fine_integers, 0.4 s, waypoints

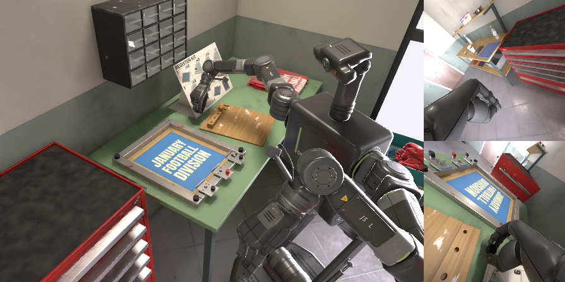R 103 -724 73, 0 0 -100, 89 45 0, 16, tips 15 29 124, 25 60 125, 5 60 125, -9 40 58, -21 39 53. L 503 245 402, 0 0 -100, -100 0 0, 0, tips 13 -49 121, 21 -45 123, 5 -50 125, -12 -51 122, -28 -88 110. Base. Camera 780 520 975, -41 -67 -61, -87 49 5
10278,-72385,7330,-16491,-26665,-22,1558,1490,2946,12423,2474,5964,12550,550,6045,12542,-948,4031,5829,-2096,3933,5320,50286,24538,40180,-22182,22223,13,0,1299,-4921,12098,2091,-4500,12322,509,-5042,12465,-1210,-5075,12170,-2759,-8809,10957,0,0,0

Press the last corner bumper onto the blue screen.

22257,-73925,7414,-20642,-23746,6,98,1665,4289,12049,2259,5249,12285,616,5449,12236,-1029,4206,5621,-2091,4034,5134,50303,24615,40184,-22185,22222,-4,58,2105,-8235,9817,1895,-2744,11310,494,-3829,11828,-1216,-5118,12176,-2747,-8747,11009,-16,-2,0
